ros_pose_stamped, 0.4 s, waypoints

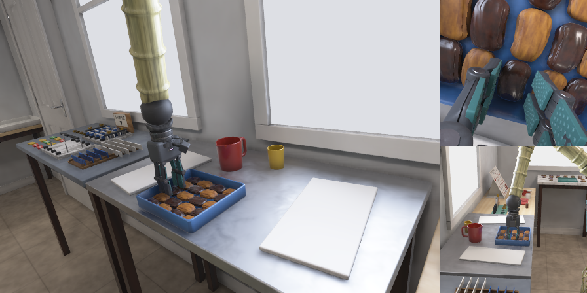R 616 -54 34, 1 1 -100, -100 0 -1, 39. Base. Camera 193 -710 391, 67 68 -32, 68 -73 -12
pose: {position: {x: 0.6158, y: -0.0544, z: 0.0342}, orientation: {x: -0.708, y: 0.706, z: 0.000, w: 0.008}}
gripper: {position: 0.0394}
base: {forward: 0.0000, left: 0.0000, turn_left: 0.000}

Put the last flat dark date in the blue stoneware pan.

pose: {position: {x: 0.6168, y: -0.0552, z: 0.0588}, orientation: {x: -0.711, y: 0.703, z: -0.003, w: 0.009}}
base: {forward: 0.0001, left: 0.0000, turn_left: 0.000}
